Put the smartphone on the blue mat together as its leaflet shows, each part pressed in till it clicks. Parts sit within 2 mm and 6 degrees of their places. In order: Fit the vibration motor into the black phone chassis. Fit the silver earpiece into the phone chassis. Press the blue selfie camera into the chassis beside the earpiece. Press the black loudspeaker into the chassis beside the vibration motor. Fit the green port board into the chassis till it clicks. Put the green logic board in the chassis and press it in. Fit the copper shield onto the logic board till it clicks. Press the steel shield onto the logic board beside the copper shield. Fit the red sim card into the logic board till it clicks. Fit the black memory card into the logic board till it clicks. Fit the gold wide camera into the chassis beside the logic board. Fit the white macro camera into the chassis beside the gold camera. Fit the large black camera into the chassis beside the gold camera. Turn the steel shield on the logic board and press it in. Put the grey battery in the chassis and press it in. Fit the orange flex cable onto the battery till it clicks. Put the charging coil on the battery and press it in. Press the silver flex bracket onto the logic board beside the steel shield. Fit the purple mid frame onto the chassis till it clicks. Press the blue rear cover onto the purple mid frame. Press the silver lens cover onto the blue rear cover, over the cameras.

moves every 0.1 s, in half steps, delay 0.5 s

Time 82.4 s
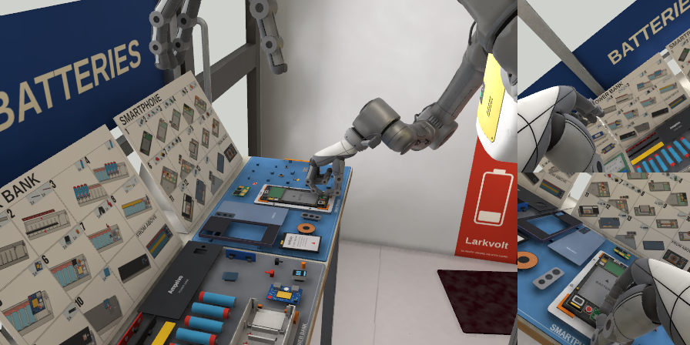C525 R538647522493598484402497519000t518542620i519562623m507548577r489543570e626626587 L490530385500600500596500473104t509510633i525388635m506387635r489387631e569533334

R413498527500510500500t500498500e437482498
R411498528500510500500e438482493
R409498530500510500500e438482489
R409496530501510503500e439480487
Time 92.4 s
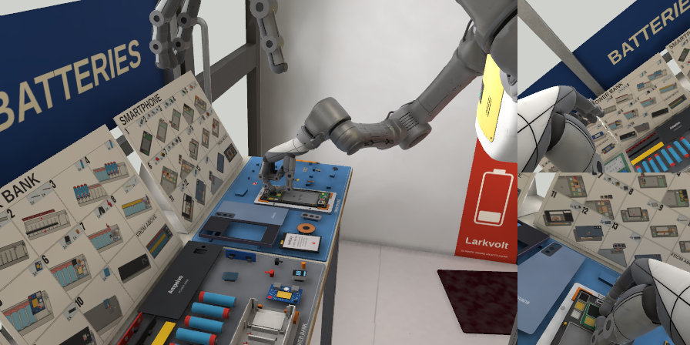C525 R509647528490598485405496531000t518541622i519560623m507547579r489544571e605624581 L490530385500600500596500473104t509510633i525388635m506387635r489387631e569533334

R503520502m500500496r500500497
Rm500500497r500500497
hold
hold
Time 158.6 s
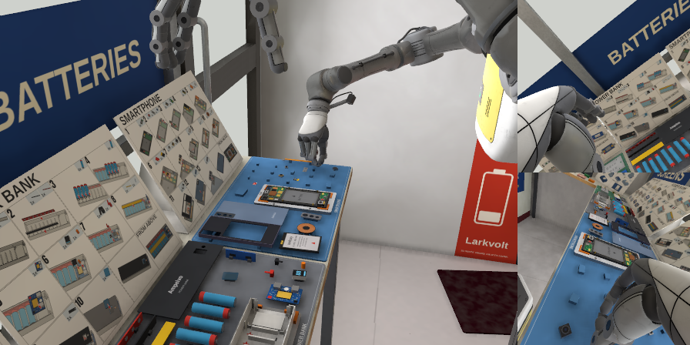C525 R541646566514598489448498415000t518540622i519562623m507547574r489544566e623576626 L490530385500600500596500473104t509510633i525388635m506387635r489387631e569533334

R441498436500492500500
R438500429500492500500
R437498428499492502500
R438498429499492502500
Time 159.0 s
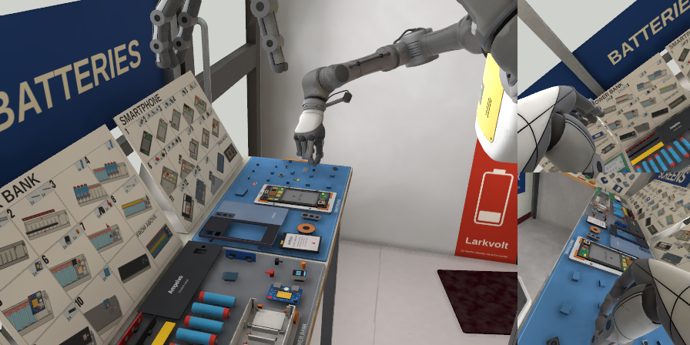C525 R535643561514598489450498413000t518540622i519562623m507547573r489544565e617578624 L490530385500600500596500473104t509510633i525388635m506387635r489387631e569533334

R441498433501492503500
R450500441501492503500
R459500452499494502500
R471502467
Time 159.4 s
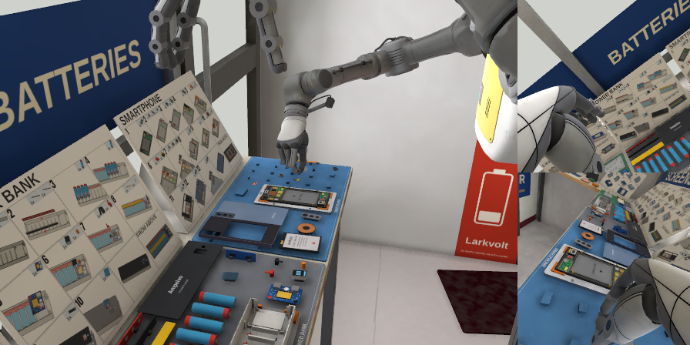C525 R524644548515598490455498411000t518540622i519563624m507547572r489544565e604582619 L490530385500600500596500473104t509510633i525388635m506387635r489387631e569533334

R482504479500498500500
R494506491
R501508498
R503508502501500503500
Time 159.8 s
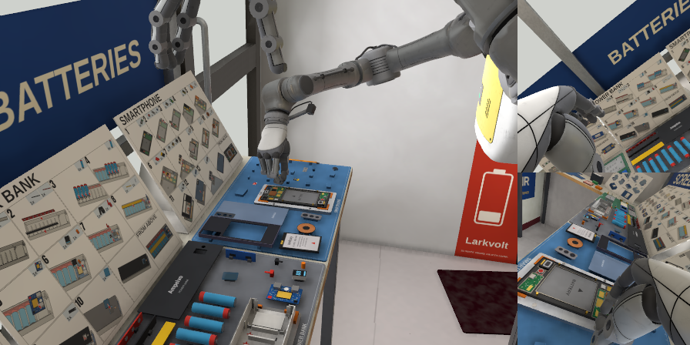C525 R511644535515598491460498408000t518540622i519563624m507547572r489544565e588586608 L490530385500600500596500473104t509510633i525388635m506387635r489387631e569533334

R503506502t500504499i501496499
Rt500504499
R502500501t499503499i500497499
Rt500501499i500499499
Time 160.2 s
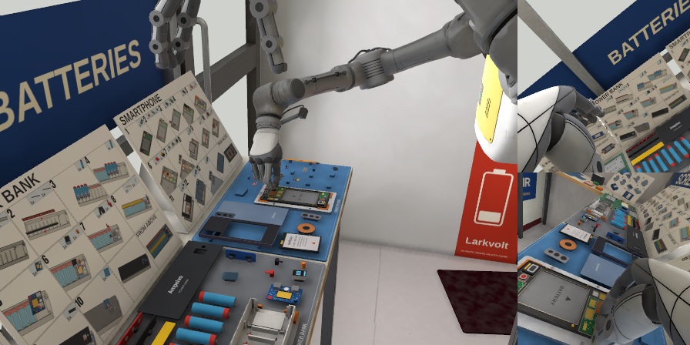C525 R508645531516598491461498408000t518540622i519563624m507547572r489544565e582587603 L490530385500600500596500473104t509510633i525388635m506387635r489387631e569533334

Rt500499500i500501500
hold
Rt500499500i500502500
Rt500498500
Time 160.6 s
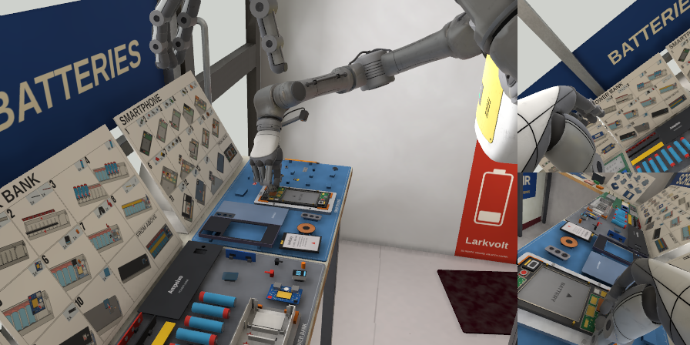C525 R508646531515598491462498408000t518540622i519562624m507547572r489544565e583588603 L490530385500600500596500473104t509510633i525388635m506387635r489387631e569533334

Rt499496500i499505500
Rt499496500i498506500
Ri499506500
hold
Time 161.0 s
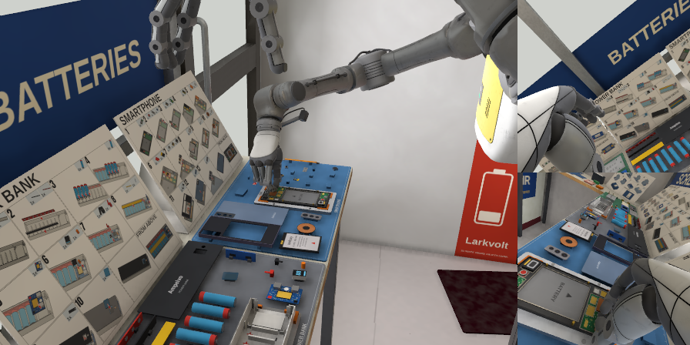C525 R508646531515598491462498408000t518540622i519562624m507547572r489544565e583588603 L490530385500600500596500473104t509510633i525388635m506387635r489387631e569533334

Rt500499500i499503500
R502496501
R502494501i500501501
R502490501t500499500i500498501m500500502r500500501
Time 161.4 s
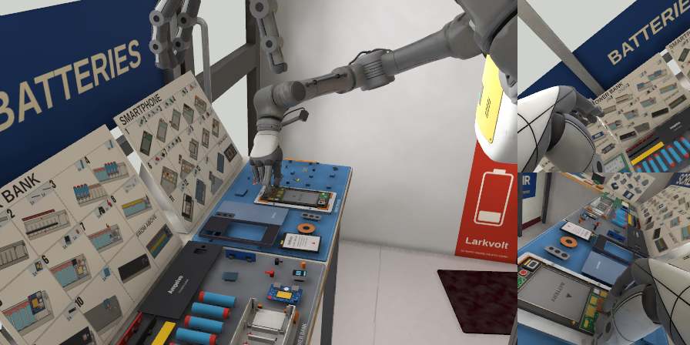C525 R508646531515598491462498408005t517536622i518567623m507547572r489544565e583588603 L490530385500600500596500473104t509510633i525388635m506387635r489387631e569533334

R502486501i500497500m500500505r500499504
R494482506t500499500m500500506r500499505
R487482509m500500505
R485486509i500499500r500500503
R487490506m500500502
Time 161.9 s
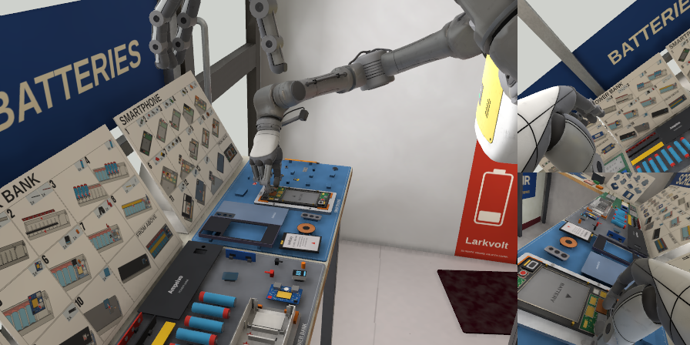C525 R508646531515598491462498408008t517535622i518571623m507547572r489544565e582588603 L490530385500600500596500473104t509510633i525388635m506387635r489387631e569533334

R492494505
hold
hold
hold
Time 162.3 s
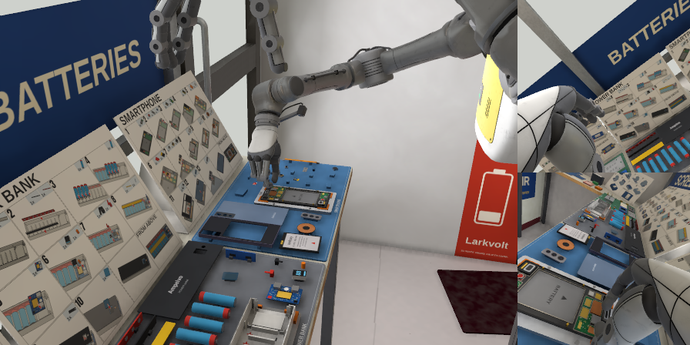C525 R506643532515598491462498408008t517534622i518569624m507547578r490543570e581586603 L490530385500600500596500473104t509510633i525388635m506387635r489387631e569533334

R511502498t501503500i501496500
R519506493t501505500i501495500
R523512491i501495500
R520512491497500501500t501505500i500495500
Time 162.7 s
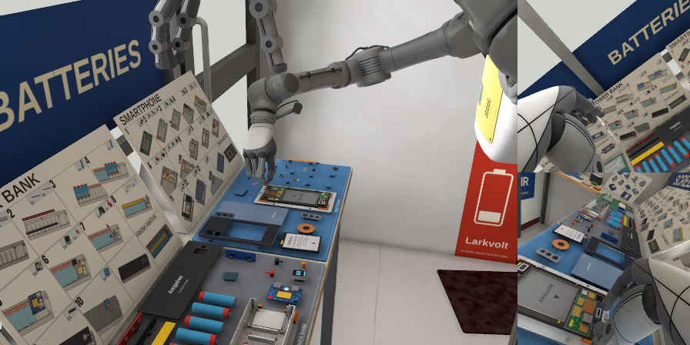C525 R504642532515598491462498408008t517534622i518568624m507547580r490543571e580586603 L490530385500600500596500473104t509510633i525388635m506387635r489387631e569533334

R515512495t501505500i500495500
R507510500t501505500i500495500
R503510502t501505500i501495500
R502510501t500501500i500499500
R502510501t500503499i500496498m500500498r500500498
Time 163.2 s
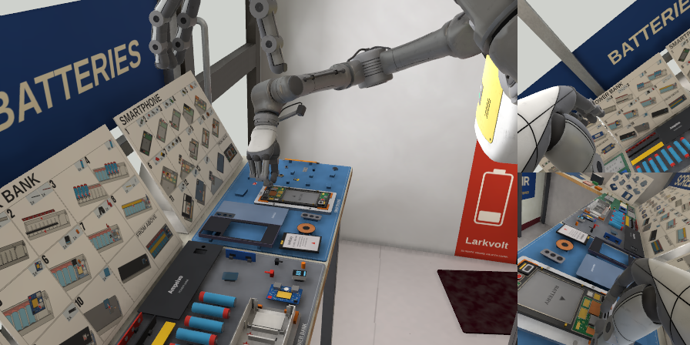C525 R507643531515598491461498408001t518538622i519564624m507547580r490543571e582587603 L490530385500600500596500473104t509510633i525388635m506387635r489387631e569533334

R503512502t500504499m500500497r500500497
R503516502m500500496r500500497
R503518502i500497499m500500497r500500497
Rm500500497r500500497
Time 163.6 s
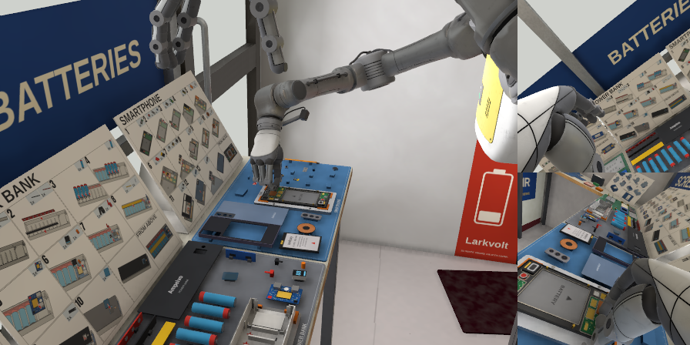C525 R508646530515598490462496408000t519544622i520558624m507547580r490543571e583589603 L490530385500600500596500473104t509510633i525388635m506387635r489387631e569533334

Rm500500497r500501497
hold
hold
R503510502t500502500i500498500
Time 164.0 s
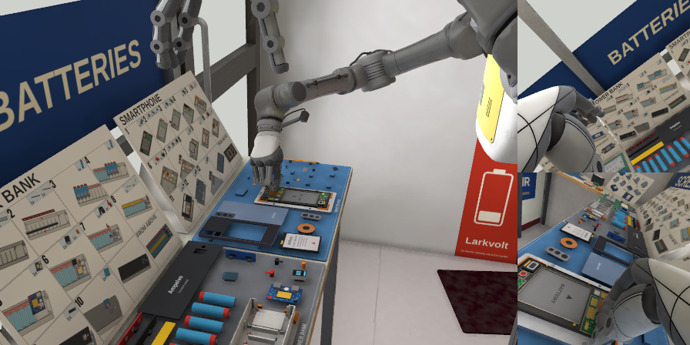C525 R508647530515598490462496408000t519545622i520557623m507547577r490544569e583589603 L490530385500600500596500473104t509510633i525388635m506387635r489387631e569533334

R503506502t500499501i500500501m500500502r500500503
R503496502t499494501i499506501r500499505e496490502
R501488506t499491501i499509501m500500502r500499506
R490478515500504500500i499509501m500500502
R476474530500506500500t499495500i499504500m500500502
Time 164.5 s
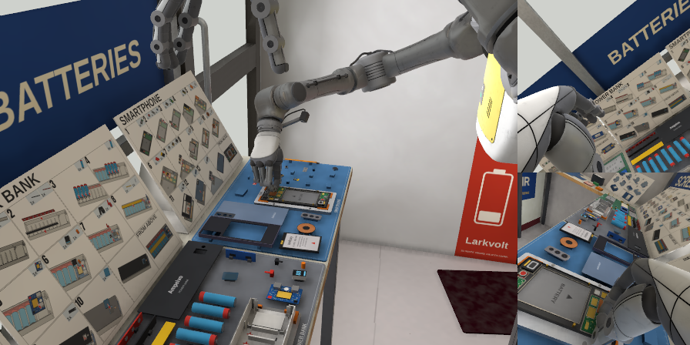C525 R508647530514598490462496408000t519545621i520557622m507547573r490544565e583589603 L490530385500600500596500473104t509510633i525388635m506387635r489387631e569533334

R461482546500508500500m500500502
R450492558500508500500m500500502
R449498560500508500500m499500502
R456500553500508500500m499500502
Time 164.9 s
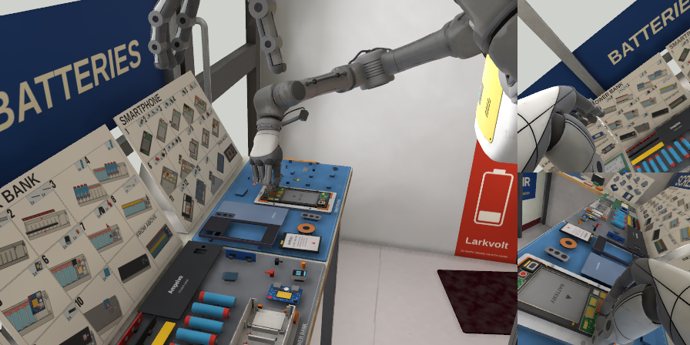C525 R507645531515598490461497408001t518539622i519564623m507547575r490543570e583588603 L489530385500600500596500473104t509510633i525388635m506387635r489387631e569533334

R467504540502508501500m500500502
R478508526
R491508513
Rm500501501
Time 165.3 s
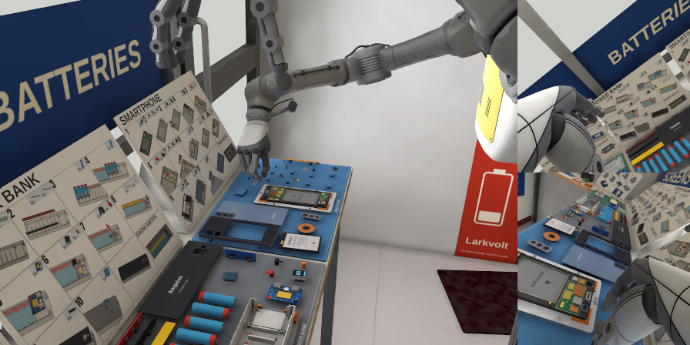C525 R498642541515598489456497410005t517535622i518566623m507547578r490543571e580585603 L490530385500600500596500473104t509510633i525388635m506387635r489387631e569533334

hold
hold
R511506498
R519512493
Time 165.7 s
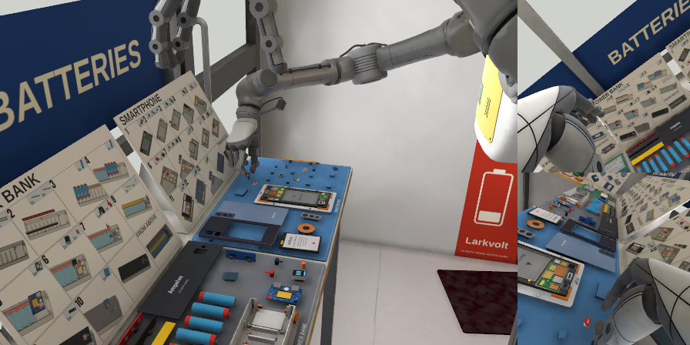C525 R492644548514598489452497412005t517535622i518567623m507546580r490543571e577584601 L490530385500600500596500473104t509510633i525388635m506387635r489387631e569533334

R523518491
R519518493499500502500
R512516496
R506512499
R503508499
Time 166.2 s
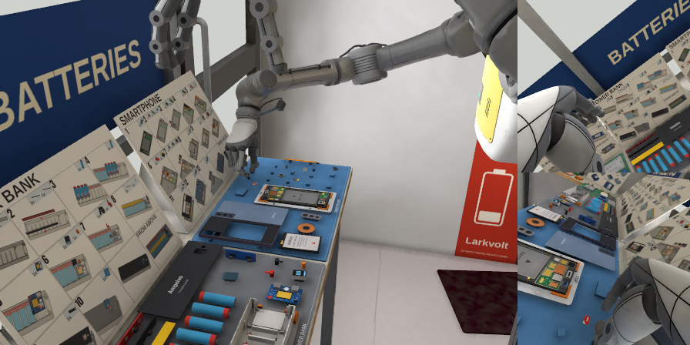C525 R492645548514598489452497412006t517535622i518567623m507547580r490543571e578584601 L490530385500600500596500473104t509510633i525388635m506387635r489387631e569533334

R502506501
R502504501
hold
hold
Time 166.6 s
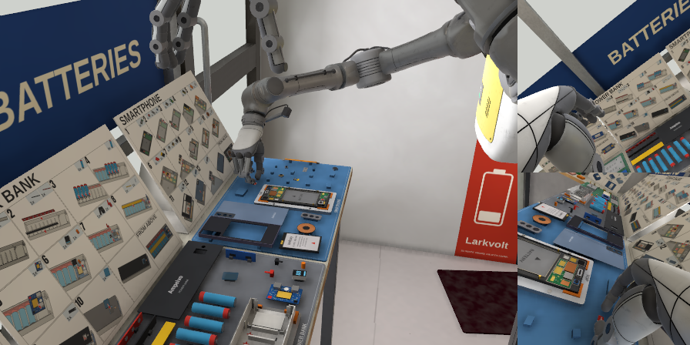C525 R495649546514598489452497412006t517535622i518567623m507547580r490543571e580587602 L490530385500600500596500473104t509510633i525388635m506387635r489387631e569533334

Rt500502500i500497499m500500498r500500498
R503502502m500500496r500500497
Rr500500497
Rt500502500i500499500m500500497r500500497
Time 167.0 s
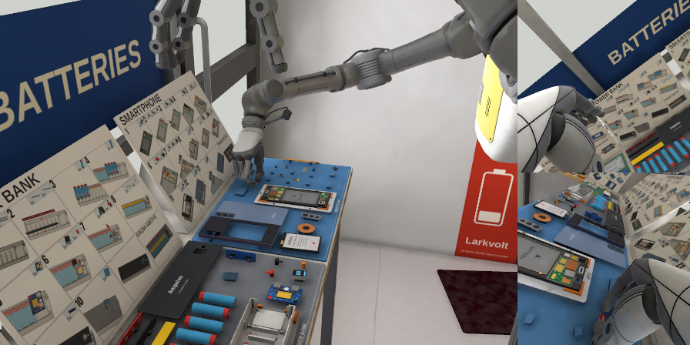C525 R495650546513598489452496412005t517535622i518567623m507547580r490543571e580587602 L490530385500600500596500473104t509510633i525388635m506387635r489387631e569533334

Rm500500497r500501497
Rt500502500
Rt500502500i500499500
Rt500502500
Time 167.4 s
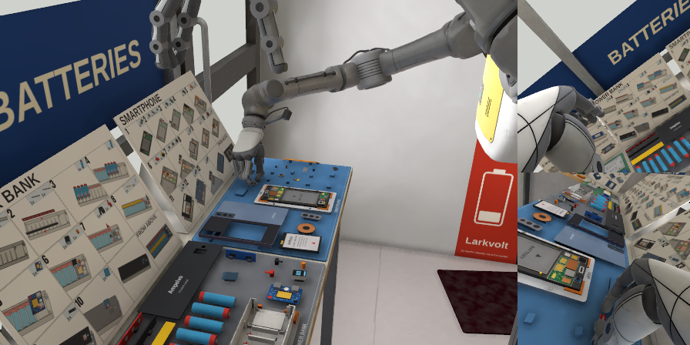C525 R495650547513598489452497412003t517536621i519564623m507547577r490544569e580587602 L490530385500600500596500473104t509510633i525388635m506387635r489387631e569533334

R502498501t500502500
Rt500502500
Rt500502500i500499500
hold
hold
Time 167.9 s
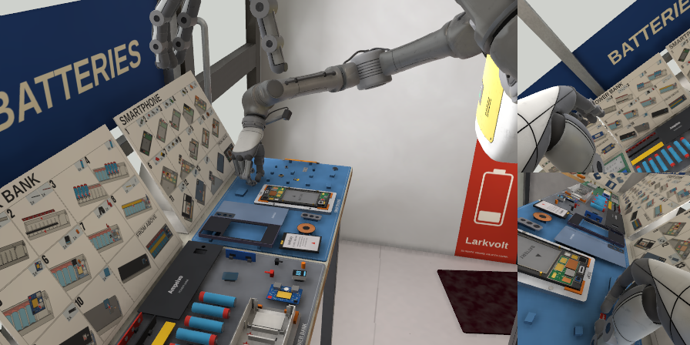C525 R495650547513598489452497412003t517537621i519563623m507547574r490544566e580587602 L490530385500600500596500473104t509510633i525388635m506387635r489387631e569533334

Rt500501500i500499500
Rt500501500
Rt500501500i500499500
R504500500
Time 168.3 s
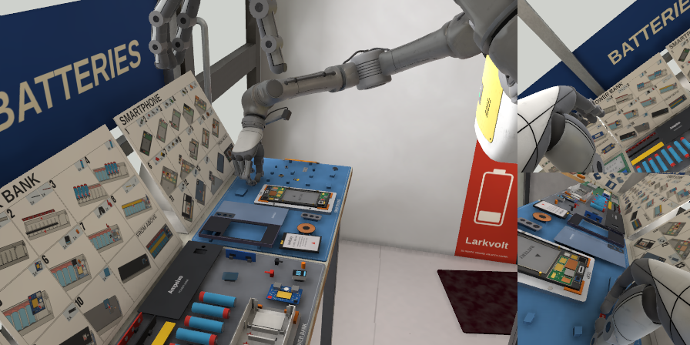C525 R495650546514598489452497412000t518539621i519563623m507547574r490544566e580587602 L490530385500600500596500473104t509510633i525388635m506387635r489387631e569533334

Rt500502500i500498500
hold
hold
hold
R503500499t500502499i500497499
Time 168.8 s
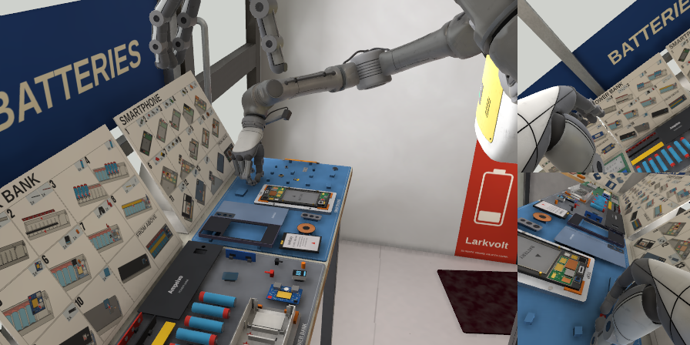C525 R495650546514598489452497412000t518539622i519562623m507547574r490544566e580587602 L490530385500600500596500473104t509510633i525388635m506387635r489387631e569533334

R503498499
R504494500
R503490502
R502488501
R502488501
R502490501
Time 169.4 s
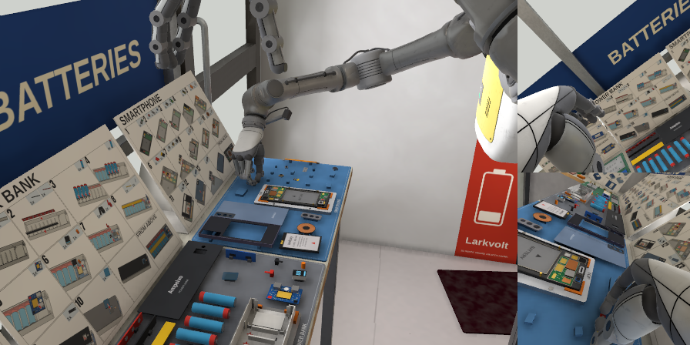C525 R495650546513598489452497412000t518539622i519562623m507547574r490544566e580587602 L490530385500600500596500473104t509510633i525388635m506387635r489387631e569533334

R502492501
hold
hold
hold
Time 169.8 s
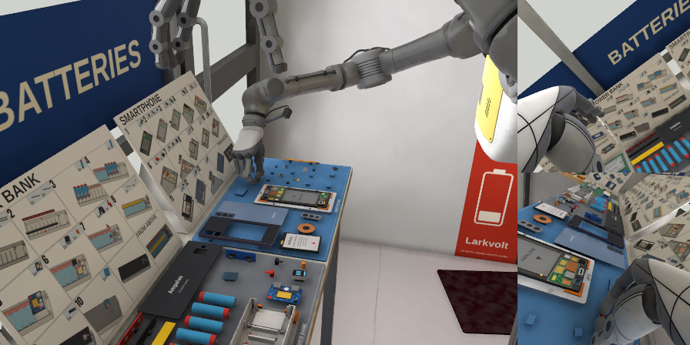C525 R496649546514598489452497412000t518539622i519562624m507547574r490544566e581587602 L490530385500600500596500473104t509510633i525388635m506387635r489387631e569533334

R508490495
R513480487500498500500
R523480472500496500500
R533486457500492500500
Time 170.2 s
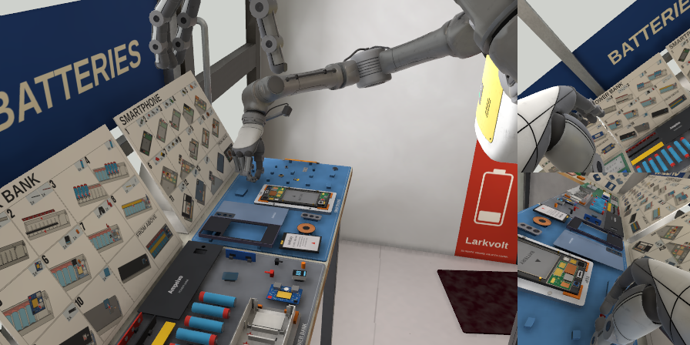C525 R495647546514598489452497412000t518539622i519562624m507547574r490544566e580586602 L490530385500600500596500473104t509510633i525388635m506387635r489387631e569533334

R543492440500490500500
R549496432498490499500
R546500437498490499500
R539502447500492500500
R529504462500494500500
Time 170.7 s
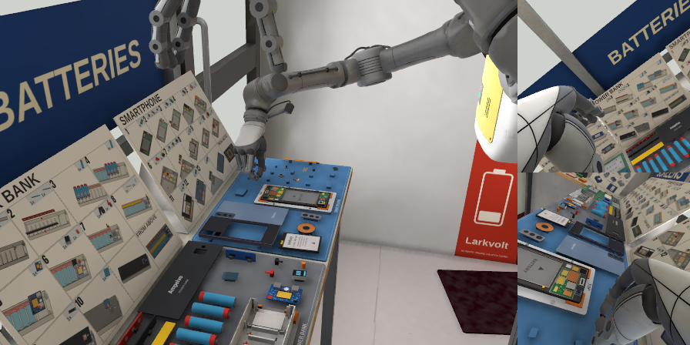C525 R499644542514598489454497411000t518539622i519562624m507547574r490544566e581586604 L490530385500600500596500473104t509510633i525388635m506387635r489387631e569533334

R522506474
R511506486498498499500
R505506496
R502508501
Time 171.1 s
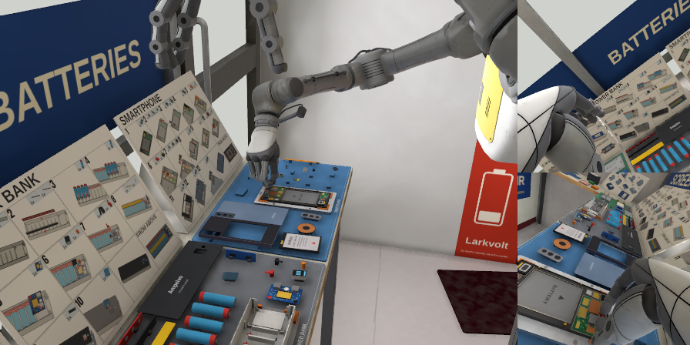C525 R507644530515598490460497408000t518539622i519562624m507547574r490544566e582588603 L490530385500600500596500473104t509510633i525388635m506387635r489387631e569533334

R503506502
R503504502
Rt500502500
Rt500501500i500501500m500500501r500500501
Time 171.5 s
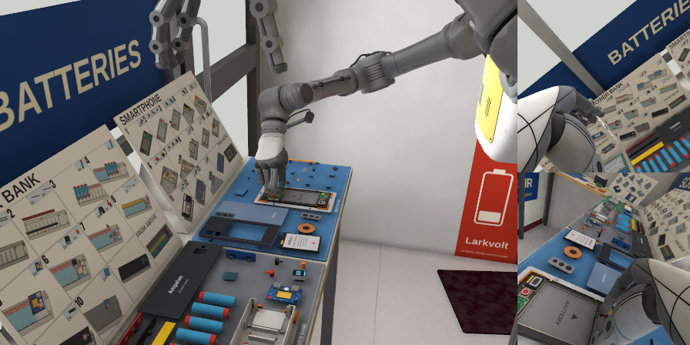C525 R511645523515598491463497407000t518539622i519562624m507547574r490544566e582590601 L490530385500600500596500473104t509510633i525388635m506387635r489387631e569533334

R502498501t499497500i499504500m500499503r500499504
Rt499495500i499505500m499500506r500499505
Ri499505501r500499504
hold
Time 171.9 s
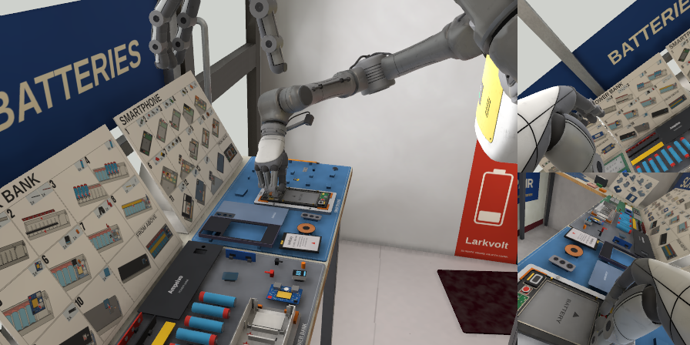C525 R511647524515598490463497407000t518540622i519561623m507547574r490544566e583591601 L490530385500600500596500473104t509510633i525388635m506387635r489387631e569533334

hold
R503496502t500499501m500500501
R503494502
R502490501
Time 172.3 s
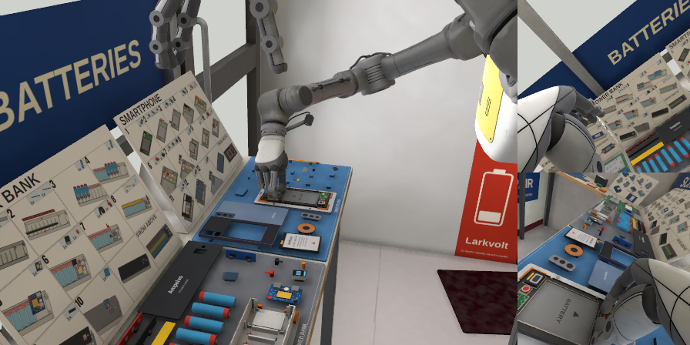C525 R511647524515598490463497407001t518538622i519564623m507546577r490544569e583591601 L490530385500600500596500473104t509510633i525388635m506387635r489387631e569533334

R499486502
R492480505
R486478507
R483482508
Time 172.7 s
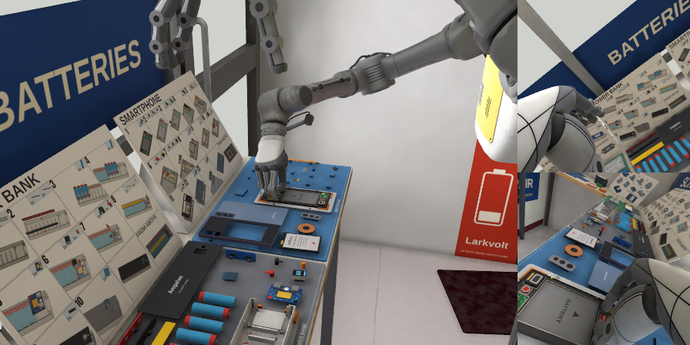C525 R511647524515598490463497407006t517535622i518567624m506547580r490543571e583591601 L490530385500600500596500473104t509510633i525388635m506387635r489387631e569533334

R486490507
hold
hold
R502498501
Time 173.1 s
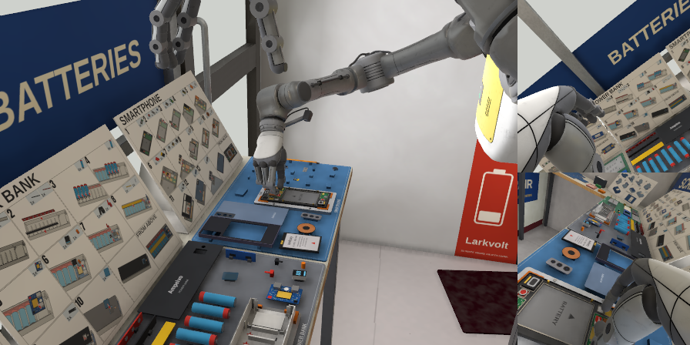C525 R509644524515598490463497407006t517535623i518567624m507547580r490543571e582589602 L490530385500600500596500473104t509510633i525388635m506387635r489387631e569533334

hold
Rt500503500i500497500
R510502499t501506500i501494500
R519508496
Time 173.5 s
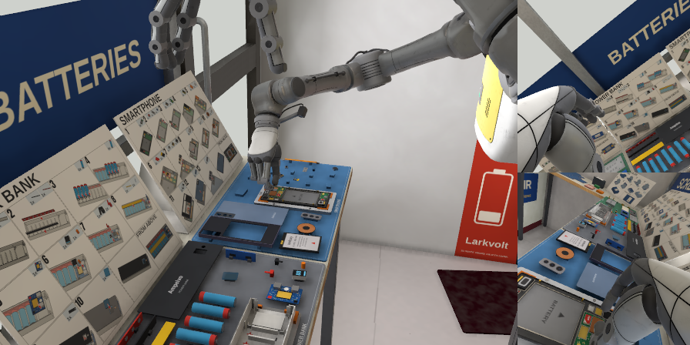C525 R507642525515598490463497407006t517535623i518567624m507547580r490543571e580588601 L490530385500600500596500473104t509510633i525388635m506387635r489387631e569533334

R522512495t500503499i500497499
R520514494t500504499i500496498m500500497r500501498
R514514497t500501500i500498500m500501500r500500501
R506510499i500499500r500500501
R502508501m500500502
R502508501m500500501
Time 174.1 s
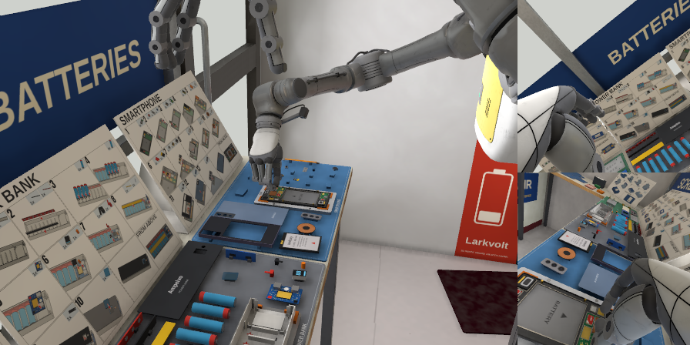C525 R508643525515598490463497407000t518539623i519563624m507547580r490543571e581589601 L490530385500600500596500473104t509510633i525388635m506387635r489387631e569533334

R503508502
R503508502
R503508502t500499500
hold
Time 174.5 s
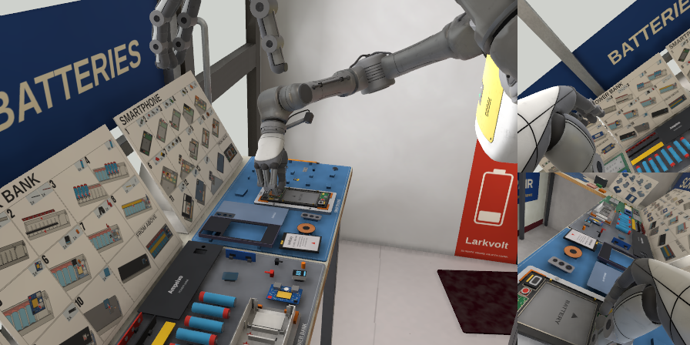C525 R511646524515598490463497407000t518541622i519561624m507547579r490543571e582590601 L490530385500600500596500473104t509510633i525388635m506387635r489387631e569533334

hold
Rt500501500i500499500r500500499
R503506502t500502500i500498500m500500498r500500498
R503500502t500501500i500499500m500500499e494494501
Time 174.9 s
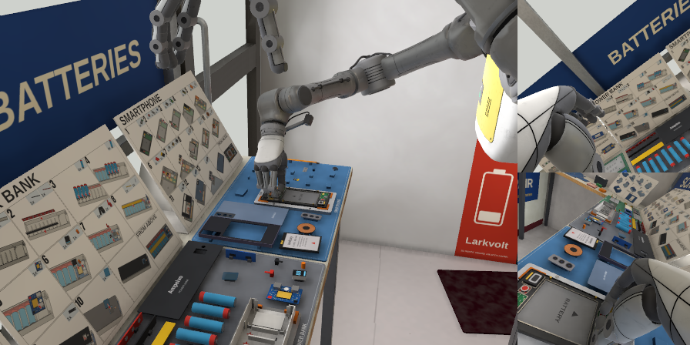C525 R511647524515598490463497407000t518541622i519561623m507547580r490543572e582591601 L490530385500600500596500473104t509510633i525388635m506387635r489387631e569533334

R503494502502498501500t500498501i500502501r499500500
R506484506502492501500t499492501i499507501m500500502r500500501
R508476510500484500500i499507501
R509478515498476499500i499505500r500500501
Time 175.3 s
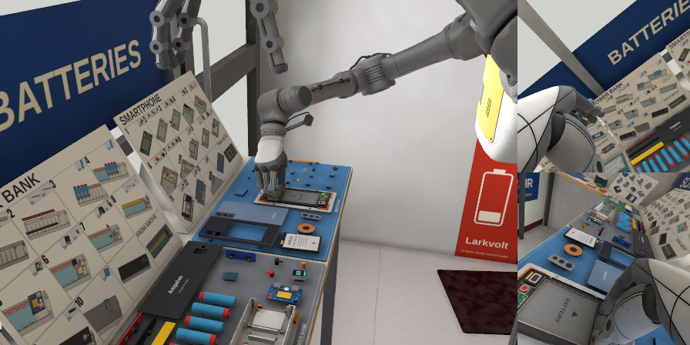C525 R511647524515598490463497407000t518541621i519561623m507547580r490543571e582591601 L490530385500600500596500473104t509510633i525388635m506387635r489387631e569533334

R510484518498470499500
R509490520500466500500
R509494520500464500500
R510496521500464500500
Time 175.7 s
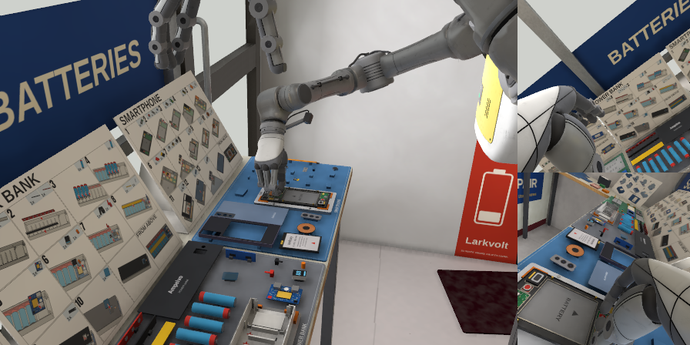C525 R511645524515599492467497406002t518538622i519564624m507547580r489543571e582589602 L490530385500600500596500473104t509510633i525388635m506387635r489387631e569533334

R510496521501466498500
R510498521501466498500
R511500519501466498500
R511498519500464500500
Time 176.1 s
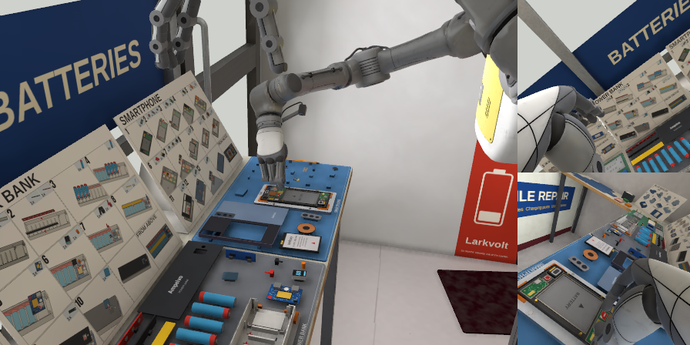C525 R513643529517598495492497400007t517534622i518567624m507547580r489543571e578585601 L490530385500600500596500473104t509510633i525388635m506387635r489387631e569533334

R510498521500466500500
R510498521501466498500
R512498522501466498500
R511498519500466500500
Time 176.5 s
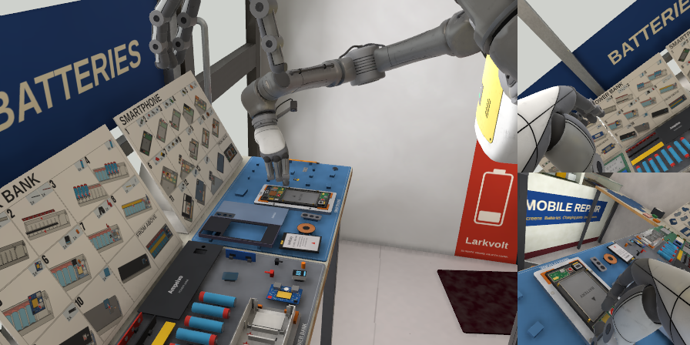C525 R514642533518598499514497401007t517534622i518567624m507547580r489543571e575584599 L490530385500600500596500473104t509510633i525388635m506387635r489387631e569533334

R511500519502464501500
R510500521503464499500e479484484
R512498522501466498500
R513498520500466500500
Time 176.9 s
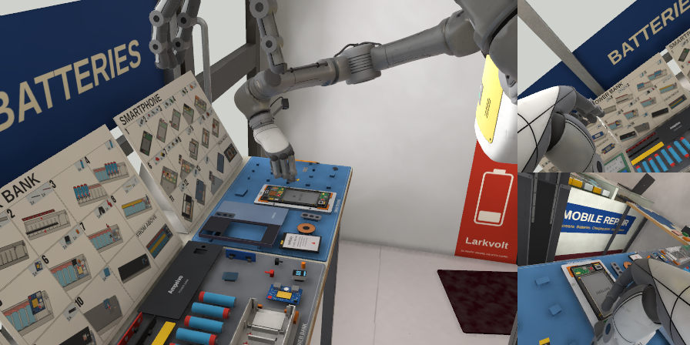C525 R516642537517598503538496408007t517534622i518567624m507547580r489543571e571582597 L490530385500600500596500473104t509510633i525388635m506387635r489387631e569533334

R511498519500466500500
R511500519502466501500e482480488
R513502520503466499500e478468490
R511504519500468500500e478464493
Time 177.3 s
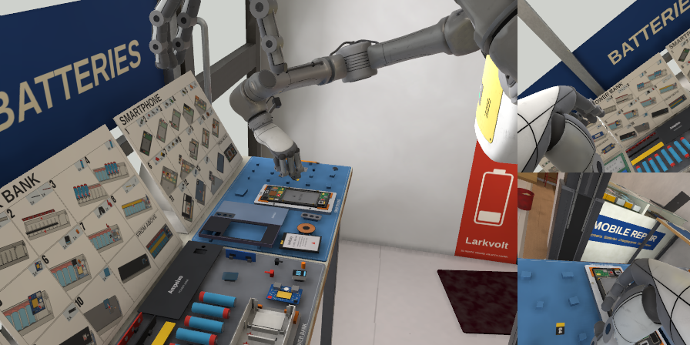C525 R518642541516598508561497421007t517534622i518567624m507547580r489543571e568580594 L490530385500600500596500473104t509510633i525388635m506387635r489387631e569533334

R510508518500472500500e481470493
R507504512500482500500
hold
R503500502
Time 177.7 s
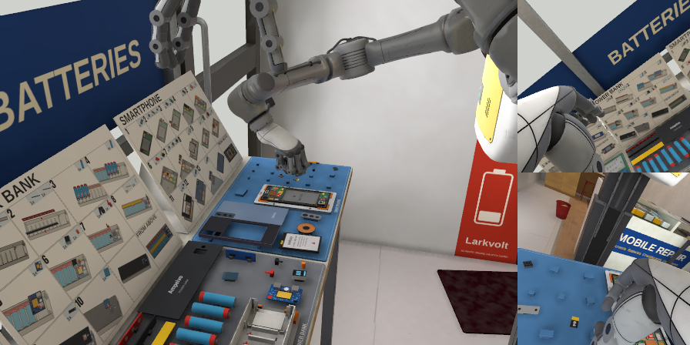C525 R520643545513598512578497438007t517534622i518567624m507547580r489543571e566577593 L490530385500600500596500473104t509510633i525388635m506387635r489387631e569533334

hold
hold
hold
R507506507500502500500
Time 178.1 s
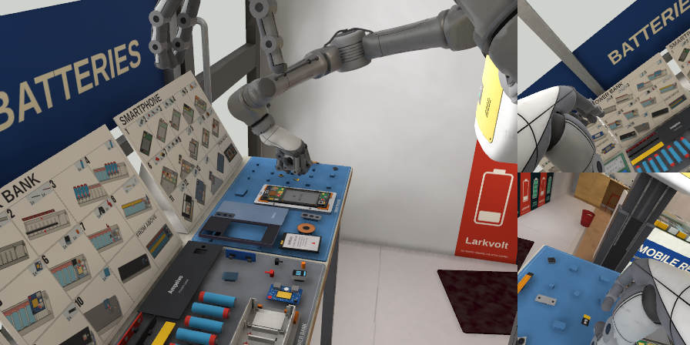C525 R521644548511598514588497452007t517534622i518567624m507547580r489543571e563571593 L490530385500600500596500473104t509510633i525388635m506387635r489387631e569533334

R511514516
R513518520502504501500
R511518519
R510516511500502500500
R505512503
R502508501
